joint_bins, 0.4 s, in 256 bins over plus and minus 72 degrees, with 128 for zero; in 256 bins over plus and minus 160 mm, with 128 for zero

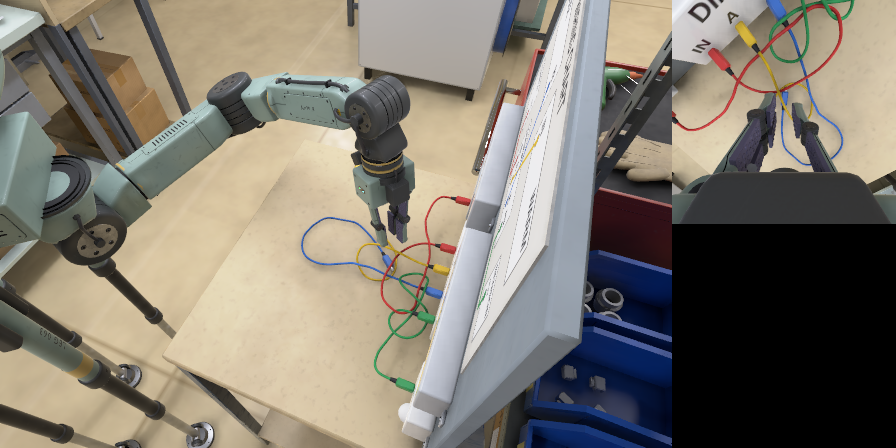R joints -34 97 67 91 -101 -101 14, 748 -151 99, 6 -21 -98, -97 -26 -1, 20. Torso joints 618. Base. Camera 569 -545 716, 12 58 -81, 96 -26 -4

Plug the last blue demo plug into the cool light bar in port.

127 126 128 127 128 127 139 43 128 128 128 128
